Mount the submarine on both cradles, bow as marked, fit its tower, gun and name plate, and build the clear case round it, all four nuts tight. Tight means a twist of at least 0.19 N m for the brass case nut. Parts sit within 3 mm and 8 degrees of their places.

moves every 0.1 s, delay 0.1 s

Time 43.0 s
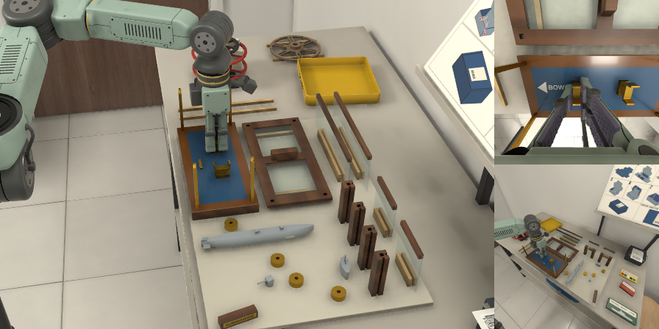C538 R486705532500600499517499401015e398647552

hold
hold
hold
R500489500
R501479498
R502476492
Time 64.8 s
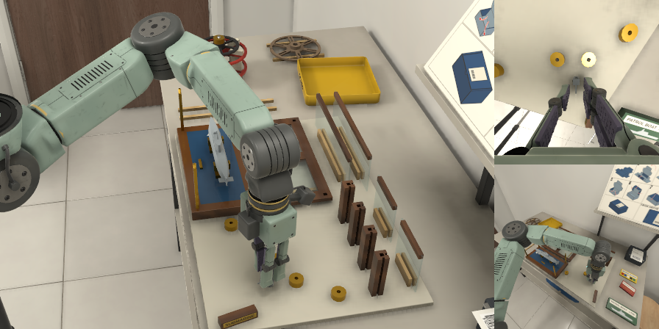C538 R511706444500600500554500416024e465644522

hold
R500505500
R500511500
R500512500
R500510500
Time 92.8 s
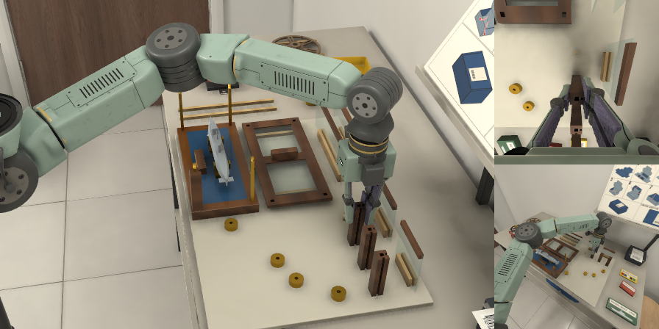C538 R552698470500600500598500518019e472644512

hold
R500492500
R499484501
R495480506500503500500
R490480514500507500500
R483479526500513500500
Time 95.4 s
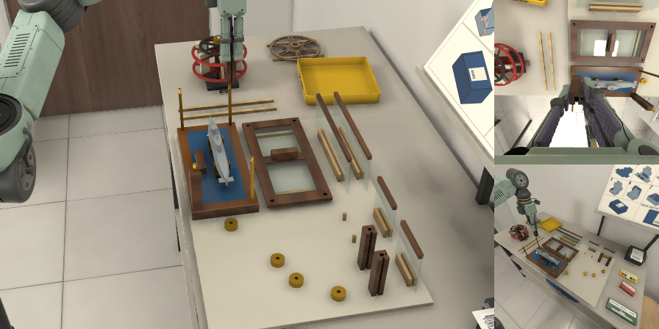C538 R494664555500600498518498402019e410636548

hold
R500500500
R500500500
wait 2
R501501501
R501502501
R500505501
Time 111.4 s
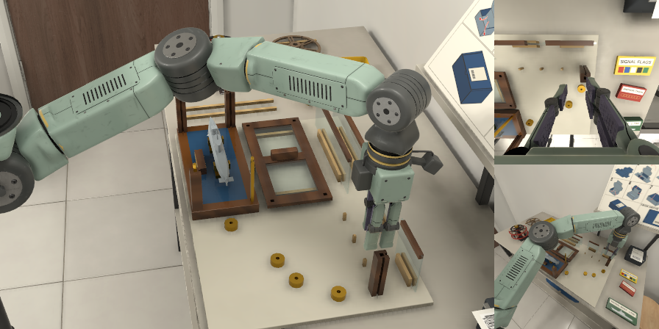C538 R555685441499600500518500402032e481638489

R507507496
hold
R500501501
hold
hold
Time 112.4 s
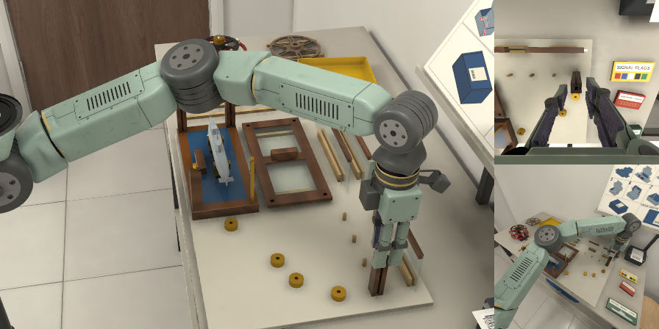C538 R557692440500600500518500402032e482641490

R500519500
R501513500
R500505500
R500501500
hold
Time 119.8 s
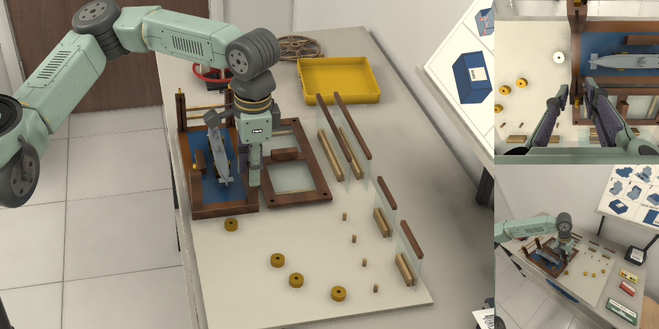C538 R505693492500600500482500598028e434648545

R500478500
R504470499500497500500
R510468498500493500500
R523475495500483500500
R536484492500473500494
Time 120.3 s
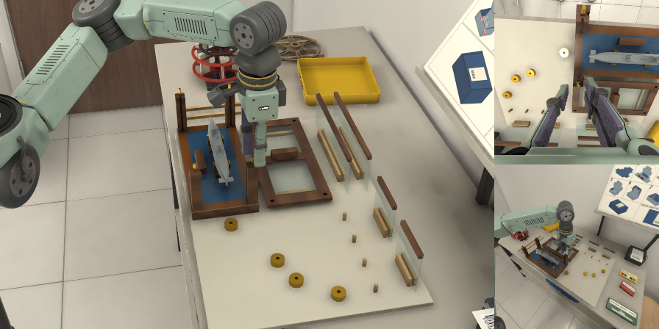C538 R510679491500600500469500595028e438640541

R543493491500468500500
R545499491500467499500
R545503491500467499500
R545506491500466499500
R545507491500466498500
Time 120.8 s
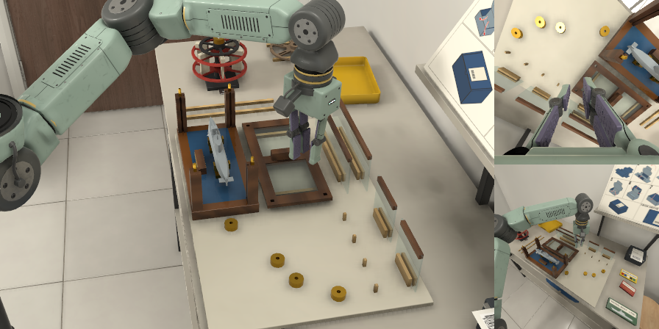C538 R534678486499600499419500559022e456635526

R544508491500467498500
R545509491500466498500
R545511491500467498500
R542512492500469499500
R537514493501473499500
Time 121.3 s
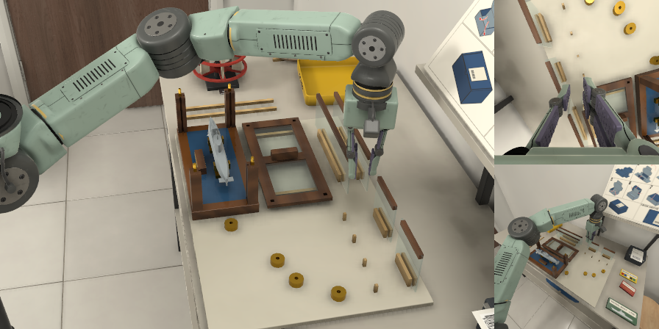C538 R558682481501600499400501501022e473638508

R525515495501481499500
R514514498501489499500
R506508500
R502504500
hold
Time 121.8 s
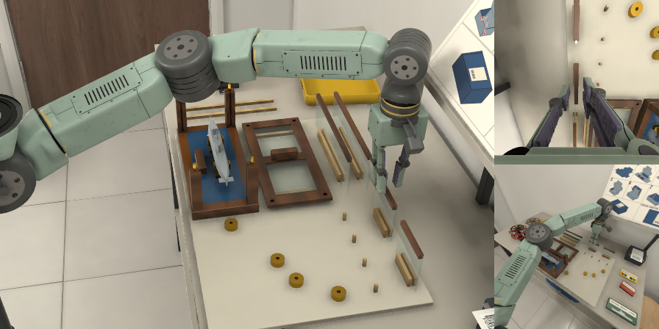C538 R566687480502600501402502482022e478642500

hold
hold
R500508500
R500515500
R500516501
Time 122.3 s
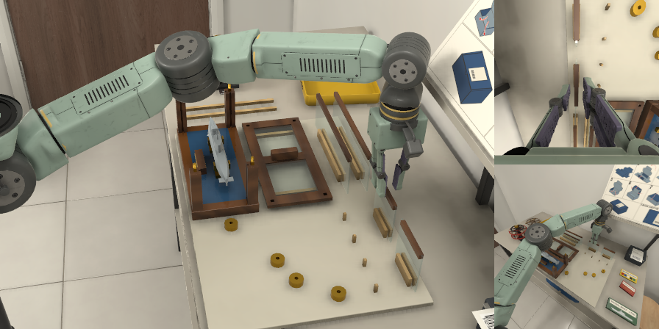C538 R566691480502600501402502482022e478643501

R500513501
R500508500
hold
hold
R500500499500500500478
hold
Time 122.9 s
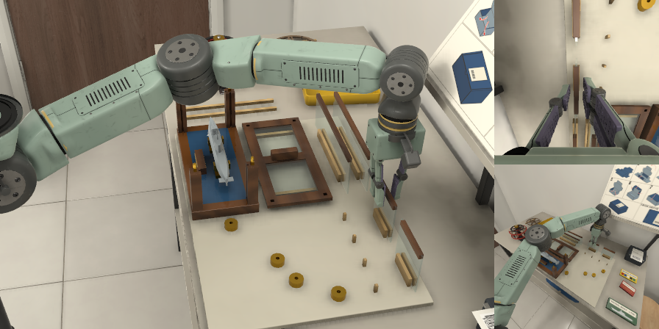C538 R566695480502600501402502482022e478645502

R500500500
hold
hold
hold
hold
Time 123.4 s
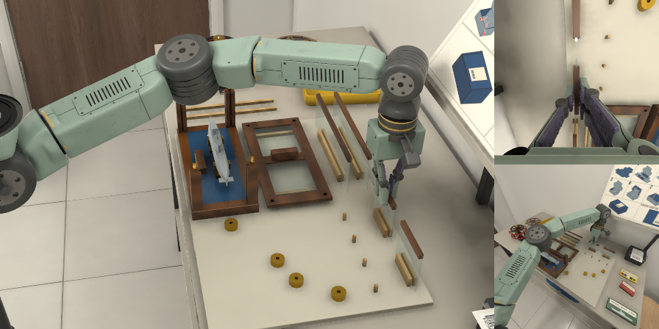C538 R566695480502600501402502482007e478645503

hold
hold
hold
R500492500
R500483500
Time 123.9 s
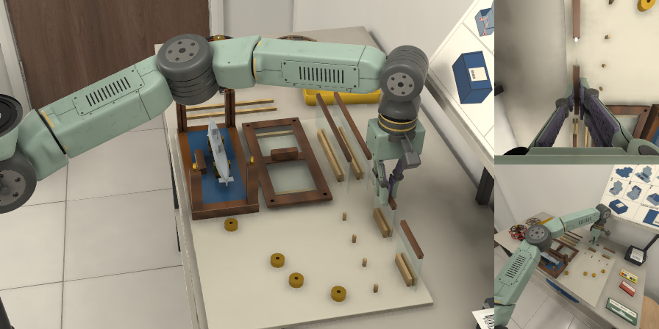C538 R566694480502600501402502482007e478644502

R496476499
R490472499500498500500
R480465500500494500500
R470459500500490500500e478471518
R463461501499485501500
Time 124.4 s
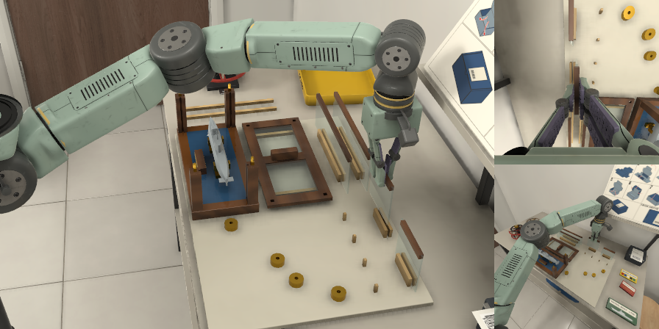C538 R559678480502600501403503476007e472634506

R459467503499481501500
R457474505499477501500e470482526
R457479506499474502500e472489525
R456483506499471502500e473494525
R456486507500470502500e472497525
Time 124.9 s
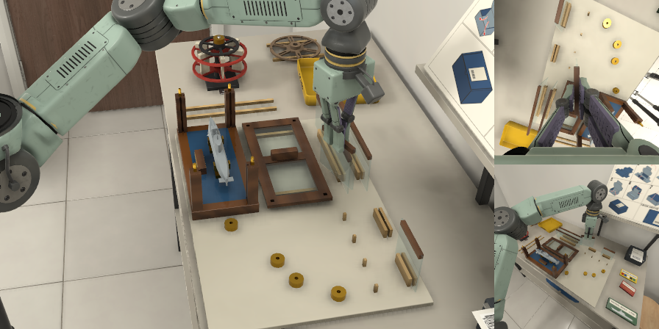C538 R537663482502600501420502439007e455625520

R456490508499470502500e469496524
R457493508499470501500e470500523
R457494508499469501500e469499521
R458496508499469502500e469501520
R457498509499469502500e468504520
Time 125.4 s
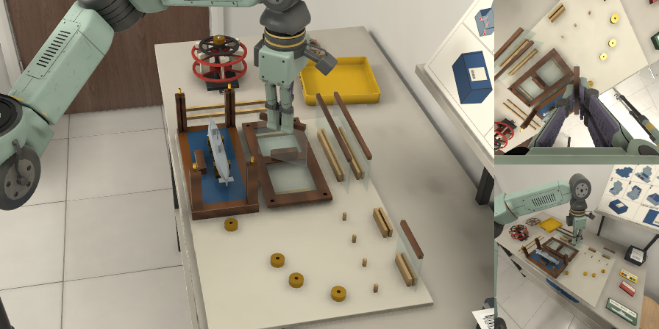C538 R513658486501600501466501406007e438624533

R458502509499470501500e464501518
R461508507499472501500e462497514
R466513506499475501500e469505514
R480515504499485501500e487516513
R494515502500495501500e500516509
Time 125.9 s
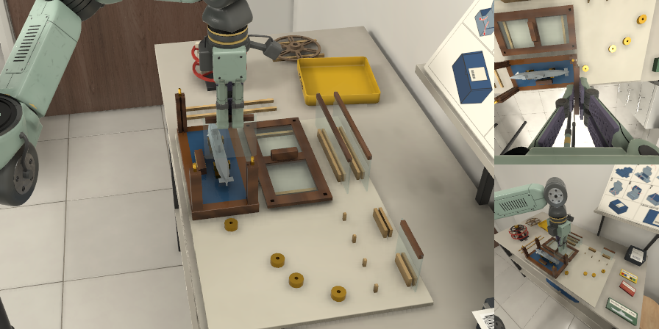C538 R492662490500600499516499401007e421627541

R500510500
R500503499500500500500
hold
hold
hold
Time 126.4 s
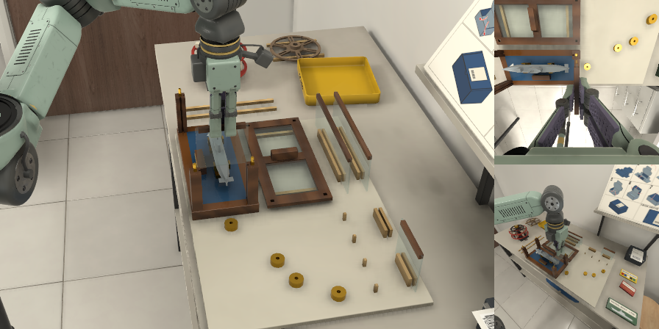C538 R492665490500600499517500402007e422629542

R501501500
R501502500
hold
R500501500
hold
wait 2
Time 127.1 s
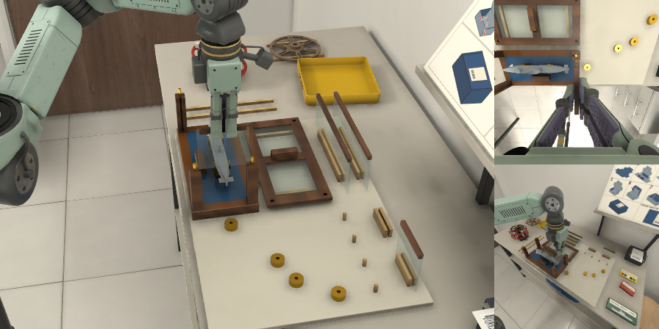C538 R492666490500600499517500402007e422629542

R500503500
R500506500
hold
hold
hold
R500507500
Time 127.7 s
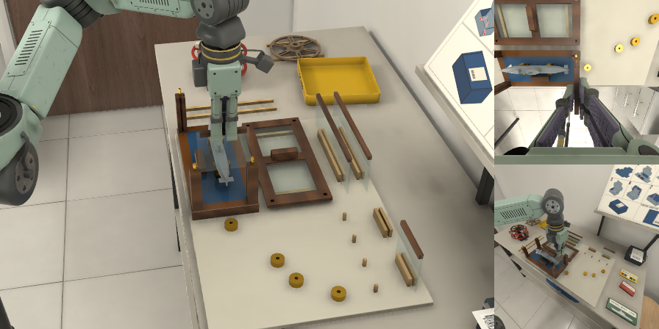C538 R492667490500600499517500402007e422630543

R500516500
R500526500
R500533500
R500535500
R500532500
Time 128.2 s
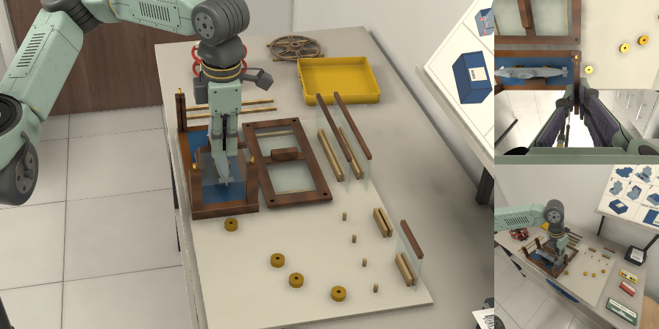C538 R492680490499600500517500402007e422636545

R499523500
R499514500
R500506500
hold
hold
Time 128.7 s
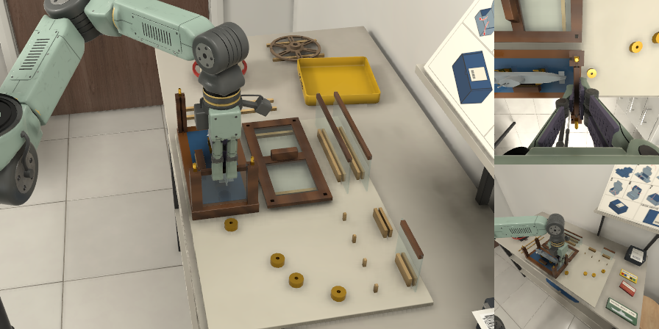C538 R492689490500600500518500402007e422639546

hold
R500501500500500500510
R500501500500500500509
hold
hold
hold
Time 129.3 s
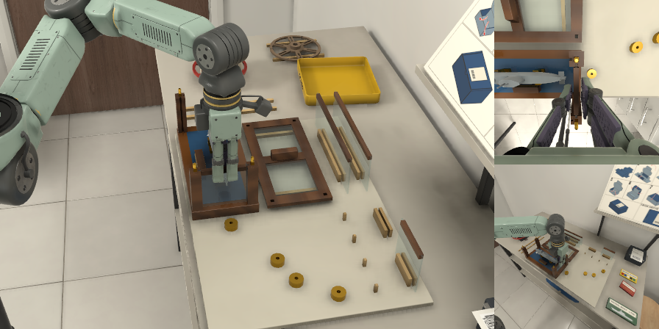C538 R492689490500600500518500402016e422639546

hold
hold
R500489500
R502477502500501500500
R510472509500508500500
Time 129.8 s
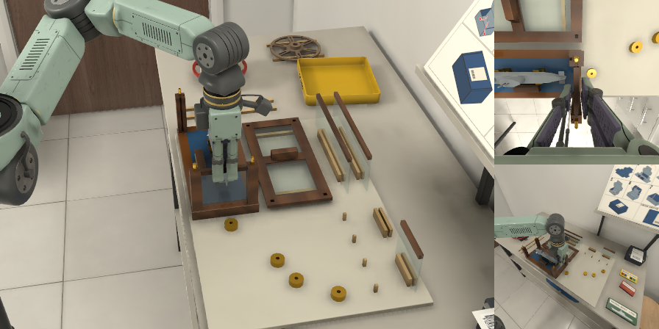C538 R492686490500600499517499401016e422637546

R520474517500517500506
R529481525500524500500
R535489529501529500500
R538495531501531500500
R538499532501532499500e519501493
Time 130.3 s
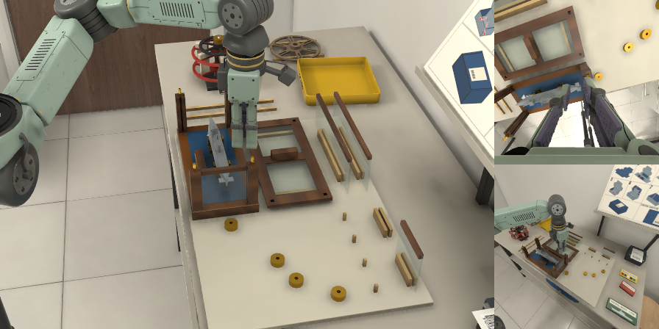C538 R506675502499600500477499403022e432640544

R538501533501533499500e518498491
R538501532501532499500
R539503532501532499500
R538505532501531498500
R538507533502532498500
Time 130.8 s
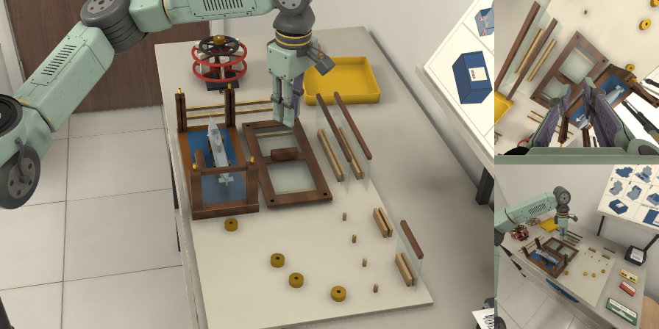C538 R527676519500600500425499433022e445642538

R537511531502531498500
R534516529501529498500
R529520526501526499500
R519521516501516499500
R509518506
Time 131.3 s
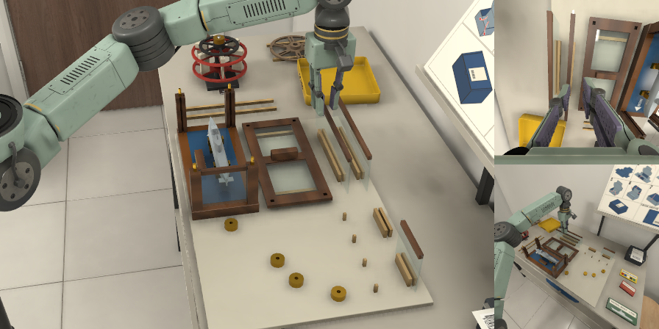C538 R544684535501600499402500480022e457647530

R504511503501501499500
hold
hold
hold
hold
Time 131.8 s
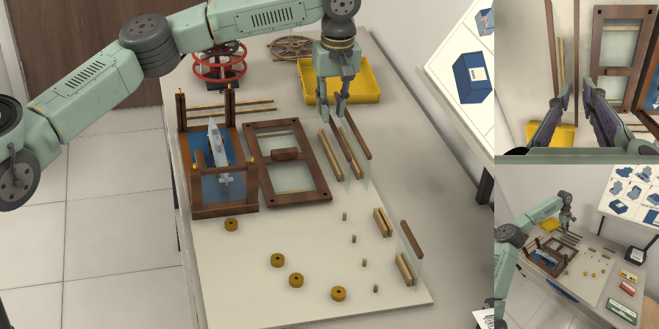C538 R546688536502600500402502482022e458649530

R500507500
R500515500
R500517500
R500514499
R500508499
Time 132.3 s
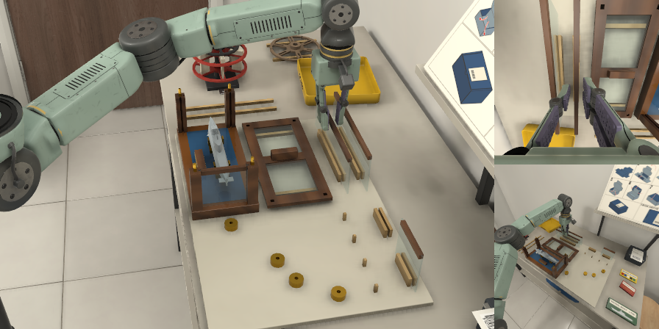C538 R546694536502600500402502482022e457652532

hold
hold
R500499500500500500478
hold
hold
hold
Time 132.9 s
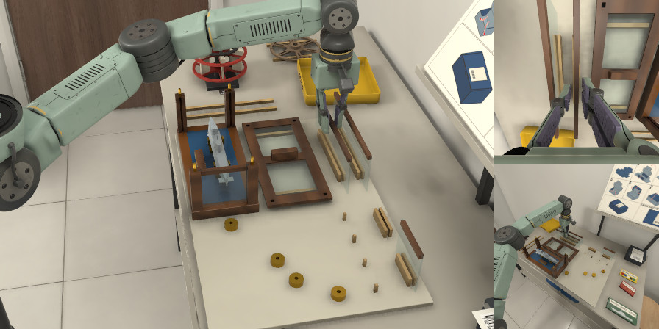C538 R546694536502600500402502482011e457652532

hold
hold
hold
hold
hold
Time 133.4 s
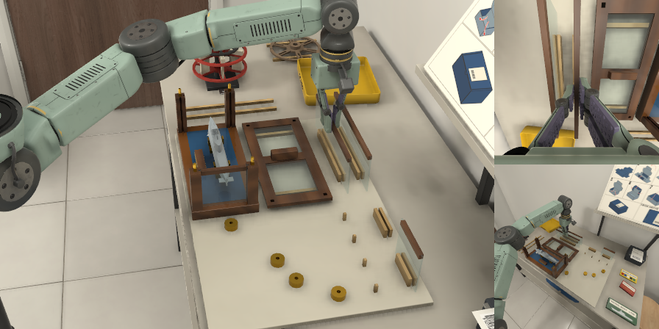C538 R546694536502600500402502482007e457652532

hold
R500492500
R500484500
R495477499
R487474498
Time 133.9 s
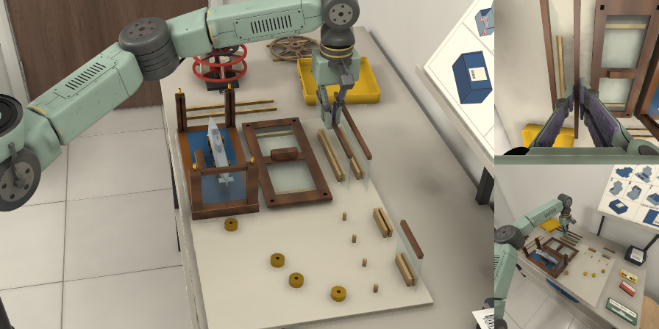C538 R546690535502600500402502482007e457649531

R472470496
R459469493e464476519
R450469491499500501500e456474520
R448471490499500502500
R446473491499500503500
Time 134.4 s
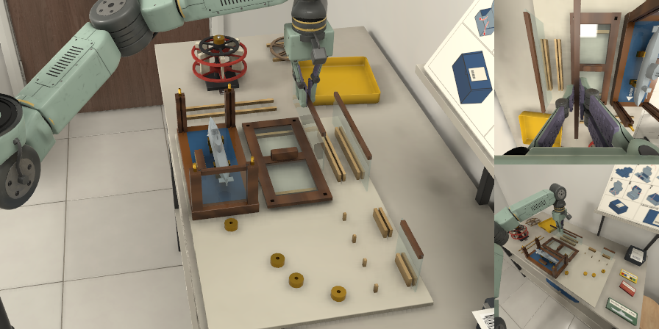C538 R527674532502600501402502482007e437638541

R446475491
R451480492499500502500
R459487494
R472496495
R486503496
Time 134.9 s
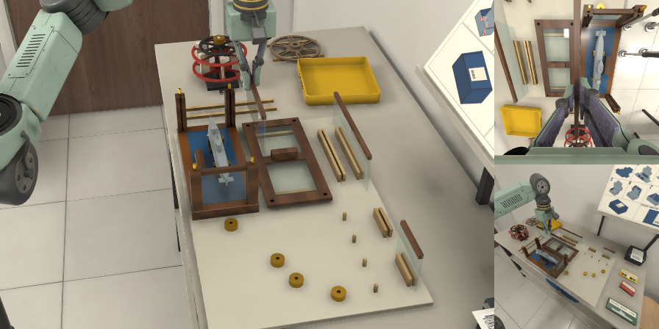C538 R501663528500600501402500482007e418634546

R495505498
hold
hold
R500500500
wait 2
R500502500
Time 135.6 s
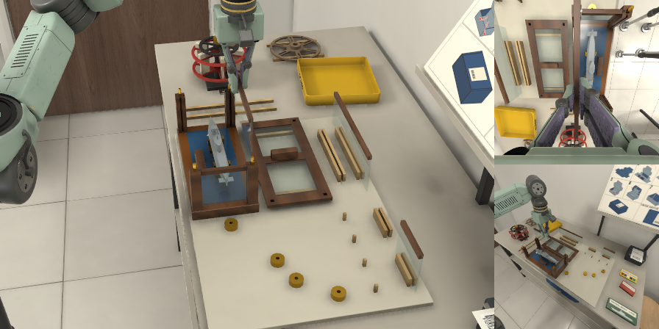C538 R499665527499600500402499482007e417635546

R500505500
R500506500
R500505500
hold
hold
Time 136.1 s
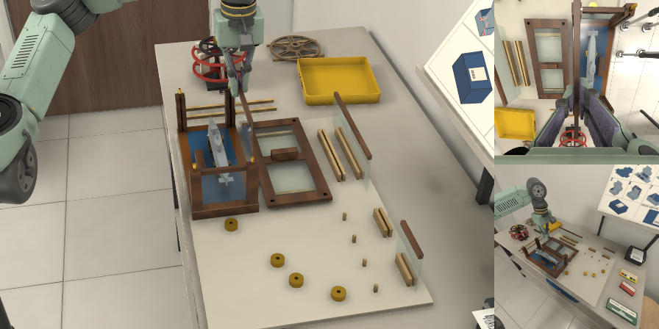C538 R499667527499600500402499482007e416636547

R500500500
hold
R500501500
R500506500
R500514500
R500525500
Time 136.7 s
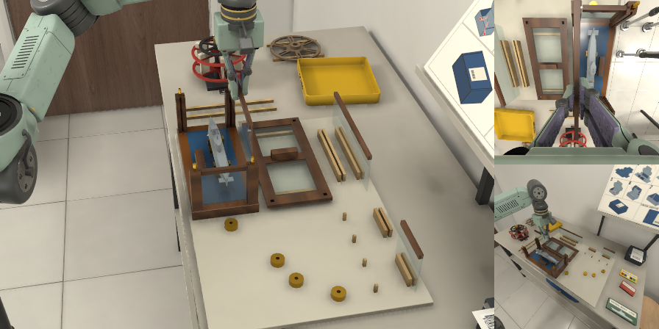C538 R499671527499600500402499482007e416638548

R500533500
R500536500
R500531500
R499523500
R500514500
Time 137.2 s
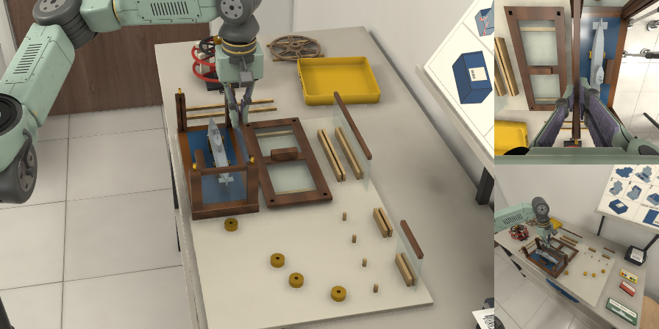C538 R499687527499600500402499482007e414646551

R500506500
hold
hold
R500501500500500500510
R500501500500500500509
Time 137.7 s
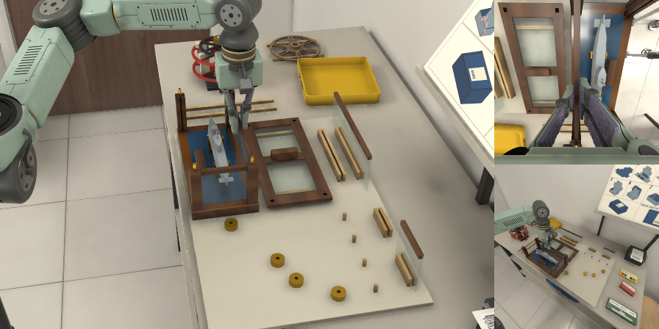C538 R499689527499600500402499482008e414647551

hold
hold
hold
hold
R500490500
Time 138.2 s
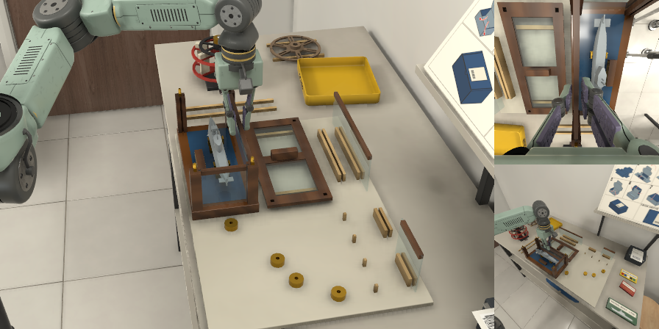C538 R499689527499600500402499482016e414647551

R502482500
R512481502
R524485504
R540490507
R552496510500500499506
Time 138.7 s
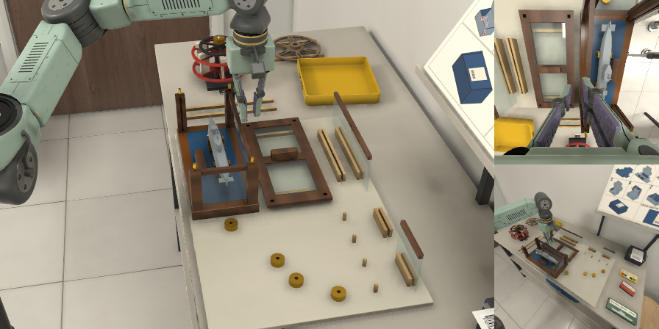C538 R509681529499600500402499482016e424642547

R557500510
R560502511501500498500
R560504511
R560506511501500498500
R554509509
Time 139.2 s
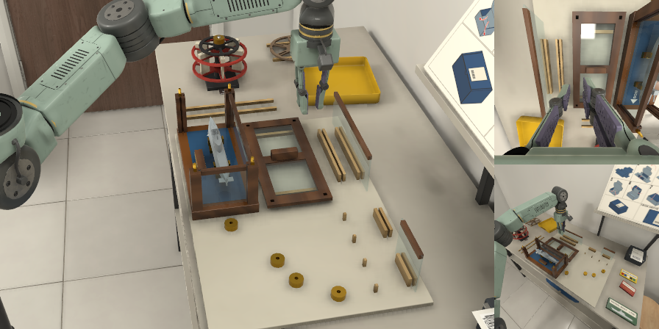C538 R541682535500600499402500482022e453644532

R548510507502500498500
R532512506
R516513504
R507509504
hold
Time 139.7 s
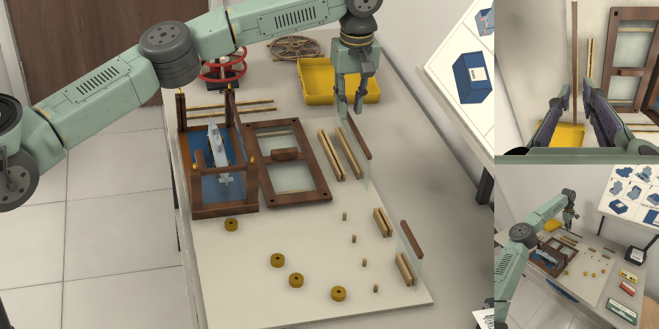C538 R556687537502600500402501482022e469647518

hold
hold
R500507501
R501515500
R501517500
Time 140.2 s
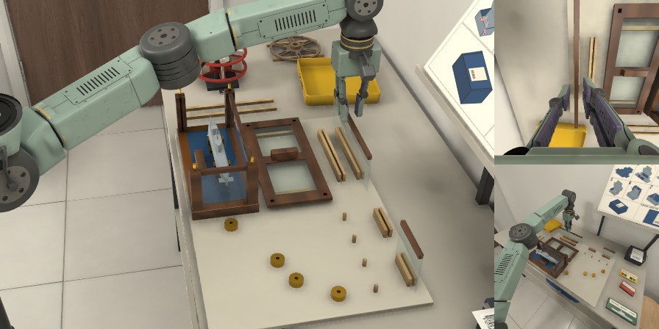C538 R556691537502600501402502482022e468648519

R500514500
R500508500
hold
hold
R500500500500500500478
hold
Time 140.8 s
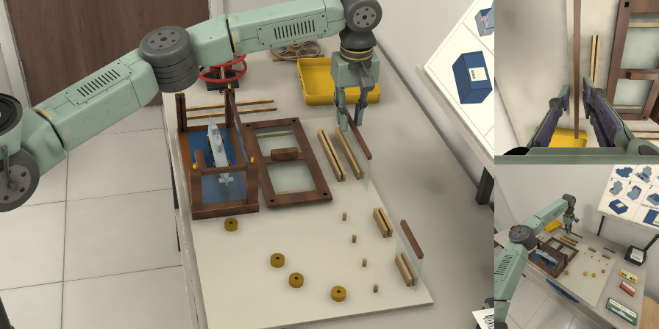C538 R556694537502600501402502482022e468650521

hold
hold
hold
hold
hold
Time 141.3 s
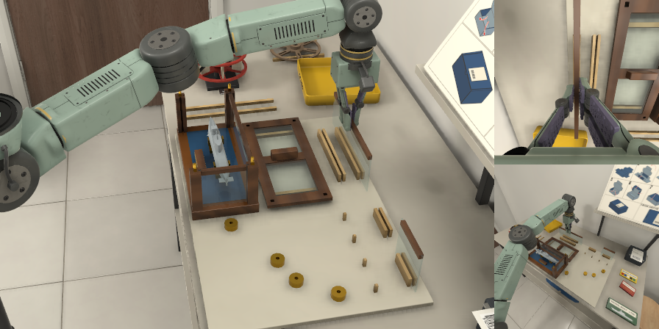C538 R556694537502600501402502482007e468650521

hold
hold
hold
R500492500
R499483500
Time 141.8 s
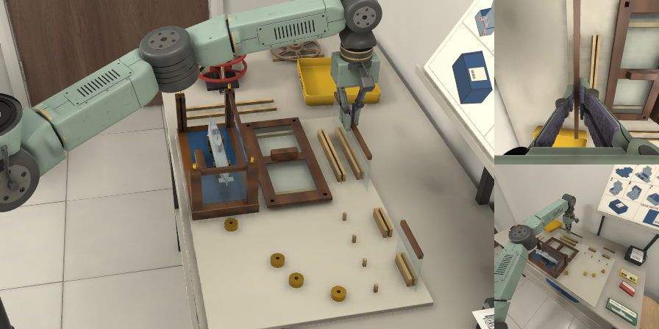C538 R556694537502600501402502482007e468650520

R495475499
R490470498
R480462496
R470455494
R461455493
